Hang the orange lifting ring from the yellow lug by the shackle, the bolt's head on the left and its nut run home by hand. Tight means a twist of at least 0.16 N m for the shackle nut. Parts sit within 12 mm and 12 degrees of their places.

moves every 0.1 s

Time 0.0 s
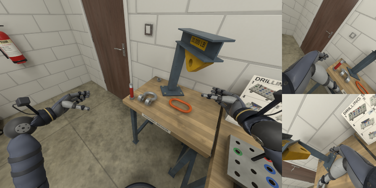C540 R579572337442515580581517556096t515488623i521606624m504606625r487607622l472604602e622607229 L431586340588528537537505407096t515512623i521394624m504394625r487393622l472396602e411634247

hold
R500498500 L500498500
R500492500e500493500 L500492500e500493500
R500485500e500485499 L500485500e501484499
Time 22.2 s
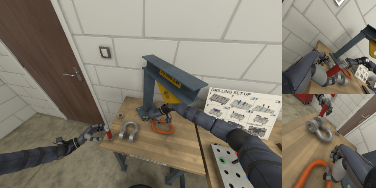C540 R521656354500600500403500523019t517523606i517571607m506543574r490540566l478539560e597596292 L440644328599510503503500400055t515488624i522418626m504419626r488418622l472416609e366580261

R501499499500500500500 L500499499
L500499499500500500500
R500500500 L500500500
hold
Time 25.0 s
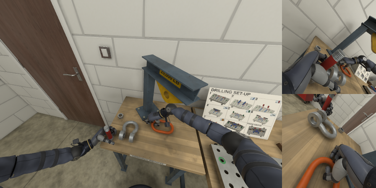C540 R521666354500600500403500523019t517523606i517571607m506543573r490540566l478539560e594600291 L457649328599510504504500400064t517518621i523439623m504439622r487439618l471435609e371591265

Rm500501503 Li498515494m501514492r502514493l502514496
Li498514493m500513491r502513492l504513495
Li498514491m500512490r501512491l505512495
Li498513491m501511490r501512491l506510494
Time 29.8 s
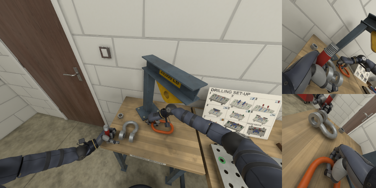C540 R521666354500600500403500523004t518533606i518560607m506545563r490543556l478541551e594600292 L464649329599510504504500400032t510509622i520461566m505463567r491469567l482470567e373594266

Lt520501500i500497497
Lt524501499
Lm501497496
Lt496500500m500498494
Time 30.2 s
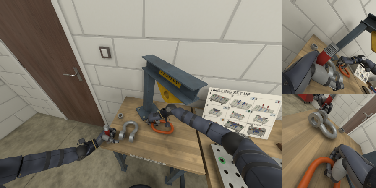C540 R521666354500600500403500523004t518533606i518560607m506545563r490543556l478541551e594600292 L464649329599510504504500400034t533510622i520460567m506462568r491469568l482470567e373594266

Lt487490503i500498495r499498495l501498496
Lt478478504m499499493r499499494l500499495
Lt477474502i500499494m499499492
Lt479482500m498499492
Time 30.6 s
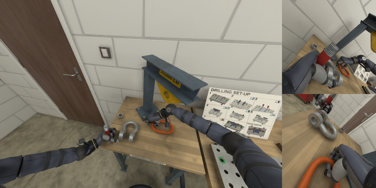C540 R521666354500600500403500523004t518533606i518560607m506545563r490543556l478541551e594600292 L464649329599510504504500400018t512494625i520460566m505462567r491469567l480470567e373594266

Lt493494500i500499493m499499491r500498494l502500494
Lt514500502i501499493r499498493l501499494
Lt519500502m501499491r499498494
Lt520500502l500499495
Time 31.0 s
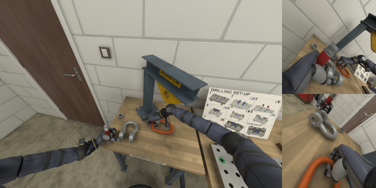C540 R521666354500600500403500523004t518533606i518560607m506545563r490543556l478541551e594600292 L464649329599510504504500400015t515491626i520461566m505463567r490469567l480470567e372594266

hold
hold
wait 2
L499500501
L499498501
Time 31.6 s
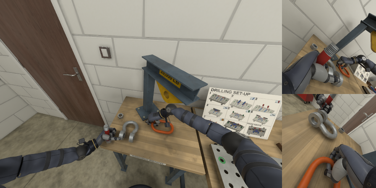C540 R521666354500600500403500523004t518533606i518560607m506545563r490543556l478541551e594600292 L464649329599510504504500400017t526493627i520461566m505463567r490469567l480470567e373594266

L499496501
L499494501
L500490501
L501489501
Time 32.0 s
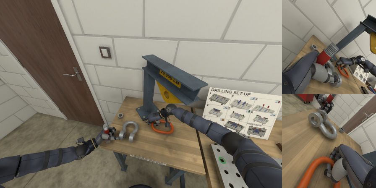C540 R521666353500600499403500523004t518533606i518560607m506545563r490543556l478541551e594600291 L464647329600509504504500400017t526493627i520461566m505463567r490469567l480470567e372593265

L501491500
L500495500500500502500
L500498500500500503500
hold
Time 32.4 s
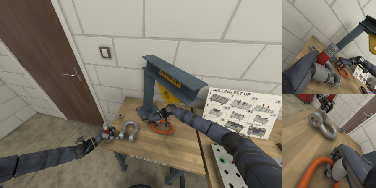C540 R521666354500600499403500523004t518533606i518560607m506545563r490543556l478541551e594600291 L464645329599510504504500400017t526493627i520461566m505463567r490469567l480470567e371592265

hold
R499496502501500502500 L500488501
R497491502501500503500 L499478502501500503500
R496486502501501505500 L495475505503499506500
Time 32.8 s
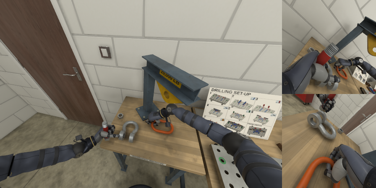C540 R520664354497600500403497523005t518533606i518560608m506545563r490543556l478541551e594600290 L463640329599511504504501400017t526493627i520461566m505463567r490469567l480470567e370589264

R496482500502501505500 L491479508504498509500
R499480499502501506500 L487483512507497512500
R501478499502501506500 L484486517509496514500
R504476499502501506500 L482488519510496515500
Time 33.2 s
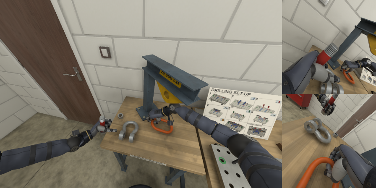C540 R520657354488599503404488524005t518532607i518559607m506545563r490543556l478541551e598600288 L458634336596526511508513401017t526493627i520461566m505463567r490469567l480470567e367583262

R506472498502501507500e515493494 L482489520511496516500
R509470497502502508500t503521486l500501500e518493491 L481489519511495516500
R512469497502503509500e519495487 L482488519510495516500
R516470496503504510500t503522484i504482490e521497483 L482488519510495516500
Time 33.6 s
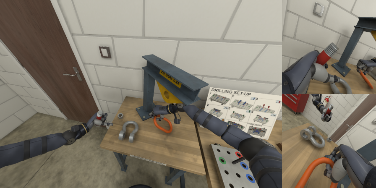C540 R524645353476597507407475527005t518531608i519558606m506545563r490543556l478542551e605598284 L450630345588542523510531405017t526493627i520461566m505463567r490469567l480470567e366579261

R518469495503505511500e523497479 L482488520511495516500
R514470493503506511500i504483492e521498479 L481489519511495516500
R505471491503506511500e516499481 L482489519511495517500
R490474488503506510500e510500487 L484492518510495517500
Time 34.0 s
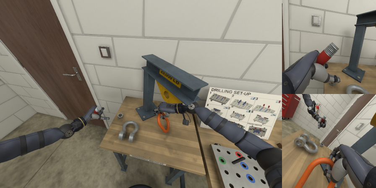C540 R527633351461591515415458533004t519531609i519557605m506545563r490543556l478542551e613597275 L442627354575555537507548412017t526493627i520461566m505463567r490469567l480470567e365577260

R476477485503505509500t502523482i503485493e504500494 L487495517510496516500
R463480483502504507500 L492500517510496516500
R456481482502504506500t502522485i503487493 L497504517510495516500
R455481482502505507500t500521487i503485490 L501506515510495516500e507514510
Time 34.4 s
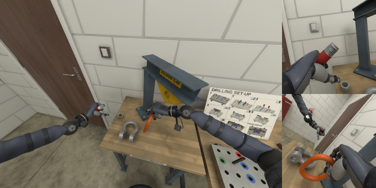C540 R511625344453586521423448537000t521538605i520550605m506546560r490543556l478542551e614598274 L440629363559563550501561421017t526493627i520461566m505463567r490469567l480470567e367581262

R458481482503505507500t500521487 L503507514510496517500e508514512
R460482483503505506500t500522485i504484488 L504508514510496517500e509515512
R461482484503506506500t501524484i504484487 L504509514510495517500e510516513
R463482485503506506500 L504509514510495516500e510514513
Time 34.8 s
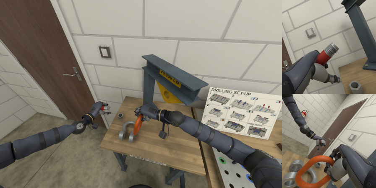C540 R493619338447580529431440540000t521539607i520548607m506546561r490543556l478542551e606605277 L441633370541566564491572431017t526493627i520461566m505463567r490469567l480470567e370588267

R466482486504507505500t500519488i503488490 L504509514509496516500
R468483486504507505500t499515492i502492494m500499503r500500501l501499501 L504509514509496516500
R468483486504507505500t499514492m500498504r500499502l501499502 L505509514510496516500
R468483486504507505500m500499505r500499503 L505509514510496516500
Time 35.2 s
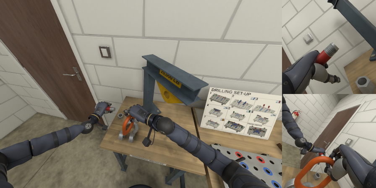C540 R479612334445574538440433543000t520538609i520548608m506545562r490542557l478541552e589621273 L442638378523562575477579443017t526493627i520461566m505463567r490469567l480470567e376595272

R470484487504507504500t499512493i501495495m500499505l501499502 L504508513509496515500
R481489491502505503500t499510494i501497497m500499505r500499502l500499502 L502504508505497510500
R494494495501502501500t498509495i500498497m500499505r500499502l500499502 L501500501
R501497497t498511493i499496496m500499505r500499502l500500502
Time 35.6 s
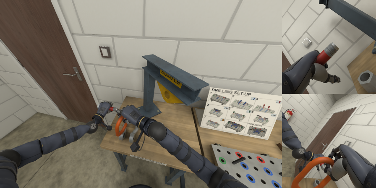C540 R472609332445571544444430544000t519537610i520550608m506544565r490541560l478540554e577629268 L443640381513558581471580448017t526493627i520461566m505463567r490469567l480470567e380600275

Ri500495495 L501498497498500500500
R502498497500498500500t503527479i505480482m500500503r500500499l501500500
R507502496500494500500m500500501r500501498l500501498 L499498498498500500500
R514507496500489500500t499506496i500501499m500500501 L500497499498500500500
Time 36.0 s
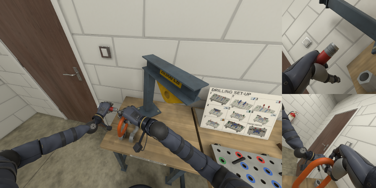C540 R474611331442571541442429540000t519538609i520548607m506545564r490541560l478541554e580627269 L443640381514558580471580447017t526493627i520461566m505463567r490469567l480470567e380600275

R516511497499490500500t498504497i499503500m500499505r500500501l500500501 L501497499
R513514498499493500500m500499507r500499504l501499503
R506516498t503529478i505479482m500499504r500499502l501499502
R502517498m500501500r500501498l500500498
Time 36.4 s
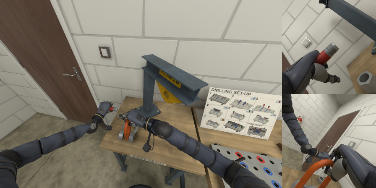C540 R477618330439571535439429536000t518537610i520548606m506544566r490541562l479540556e590621271 L443640381514558580471580447017t526493627i520461566m505463567r490469567l480470567e380600275

R500517498500499500500i505480484m500501498r500500497
R502518498r500500497l500501498
R504517498499500499500m500500499r500501497l500501498
R506516498499501498500m500500499r500501498
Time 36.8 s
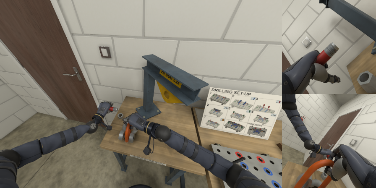C540 R477626330439571534438430536000t518537610i520547607m506545563r490542558l478541553e592622269 L443640381514558580471580447017t526493627i520461566m505463567r490469567l480470567e380600275

R511513497499502496500r500501498l500501498
R517511496498502495500r499501498
R524512495497503493500t499505497i500504500m500499503r499500501l501499501
R528518496498503492500m500498507r500499505l501498504
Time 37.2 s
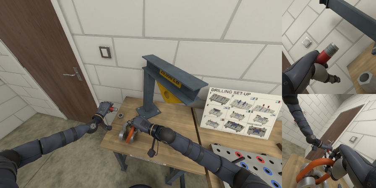C540 R485631329445576535435435539000t519539609i520549607m506545561r490542557l478541552e596621266 L443640381514558580471580447017t526493627i520461566m505463567r490469567l480470567e380600275

R529522496501503492500m500498510r500498507l501498506 L500498499498500500500
R528524496503503492500t502521485i503485490m500499508r500499504l500499504
R526521496505504493500t502524482i503484488m500500504r500500499l500501500 L499498499
R524521496506504493500t499511492i500496498m500500502l500501498
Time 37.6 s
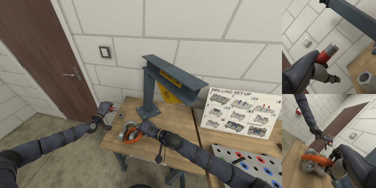C540 R497641328455579542430440540000t520539610i520549607m506544565r490541561l478540556e603620258 L443640381514559580472580447017t526493627i520461566m505463567r490469567l480470567e380599275

R522522496508503494500t497504496i499502501m500500504r500501500l501500500
R520522498509503494500i500502501m500499507r500500503l501499502
R517522497509503494500t502527478i505480483m500499504r500500501l501500500
R513520497508503495500i505479483m500500501r500500497l500500498
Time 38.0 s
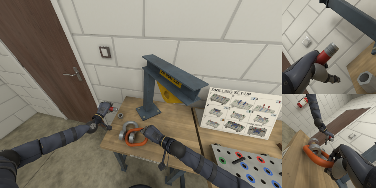C540 R504649328463577553428441535000t519538610i520549607m506544564r490541563l479540557e604623248 L443640381514559580472580447017t526493627i520461566m505463567r490469567l480470567e380600275

R510520497507503495500t502526478m500501500r500500497
R508518498506503496500t501523481i504483485m500500499r500500497l500500498
R507518498506503496500t500519485i503487488m500500498r500501497l500501498
R506516498505502496500t499514489i502491492m500501498l500501498
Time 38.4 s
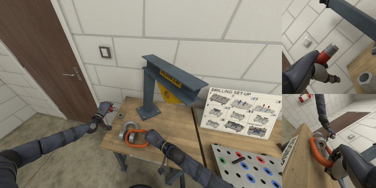C540 R508658328470572563425441532000t520539609i520549607m506546560r490542558l478541553e601627239 L443640381514559580472580447017t526493627i520461566m505463567r490469567l480470567e380600275

R505510498t499508493i501495496r500501497l500501498
R503503498501501499500t499511491i502493494m500499501l500501498
Rt501518484i503487488m500498503r500501499l500501499
Rt500513489i502495494m500498505r500500501l501500501
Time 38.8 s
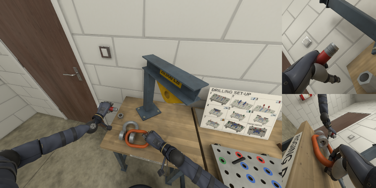C540 R509660328472571565425442531000t520539608i520549606m506546560r490542556l478542551e599629237 L443640381514559580472580447017t526493627i520461566m505463567r490469567l480470567e380600275

Rt500516487i502493492
Rt501517486i503491491m500500502
Rt500510490i502497495m500500503r500499502l500500501
Rt497494498i498514501m500499507r500498503l501498503
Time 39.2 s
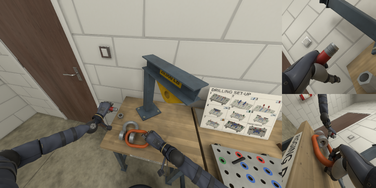C540 R509660328472570565425441531000t521539607i522551605m506546560r490541558l479541553e599629236 L443640381514559580472580447017t526493627i520461566m505463567r490469567l480470567e380600275

Rt494477499i496528503m500497512r500499506l501498505
Rt494474499i494528503m500498511r500499504l500499503
Rt496480498m500499509l500500502
R502504499t500486498i499505500m500500507r500500502l500500502
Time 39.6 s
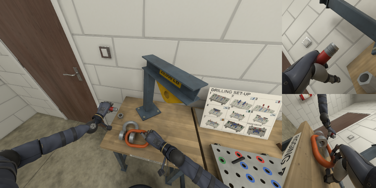C540 R509659328472571565425442531029t514517607i517579607m506543571r490540563l479540557e599628237 L443640381514558580472580447017t526493627i520461566m505463567r490469567l480470567e380600275

Rt502492498m500501506l500499502
Rt503494498i500498500m500501507r500500502l500500502
Rt504496497m500501506r500500502l500500502
Rt505497497
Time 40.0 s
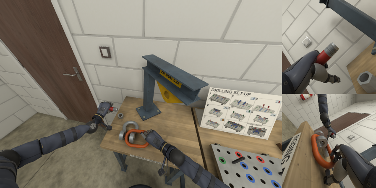C540 R509659328472571565425442531030t514516607i517578607m506544578r490540565l479539559e600628237 L443640381514558580472580447017t526493627i520461566m505463567r490469567l480470567e380600275

Rt505498497i500499500
Rt505498497m500500502
Rt506498497i500499500
R500504499m500500501
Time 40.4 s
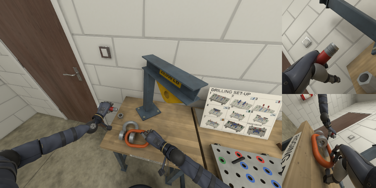C540 R509659328472571565424443531028t515518606i517577607m506544579r490540566l479539560e600628238 L443640381514558580472580447017t526493627i520461566m505463567r490469567l480470567e380600275

R500497497t506498498i500499500m500499499
R501488495m500499498
R500480493500500500500t504498498m500499497
R498476493500499498500t500498498m500500496
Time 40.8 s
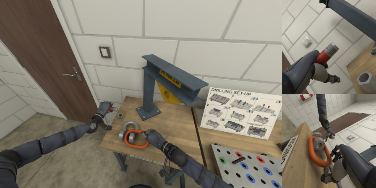C540 R509653326473572564424443531027t521517606i517576607m506543577r490540566l479539560e601627237 L443640381514559580472580447017t526493627i520461566m505463567r490469567l480470567e380600275

R491475494500497493500t499499498
R485477496501496487500t496500499
R478480497502494482500t496500500
R471483496503494478500
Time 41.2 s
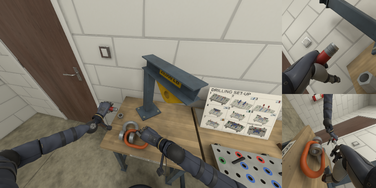C540 R502644325484575564412460524026t517518606i517576607m506544575r490540566l479539560e601625246 L443640381514559580472580447017t526493627i520461566m505463567r490469567l480470567e380600275

R467490494505496476500
R464499493507498475500
R462509491510501475500
R462515490512504477500
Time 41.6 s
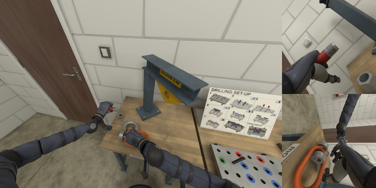C540 R488645322510568572403492521027t517518606i517576607m506544575r490540566l479539560e583631258 L443640381514559580472580447017t526493627i520461566m505463567r490469567l480470567e380600275

R474511491509504485500
R490504495504502494500
hold
hold
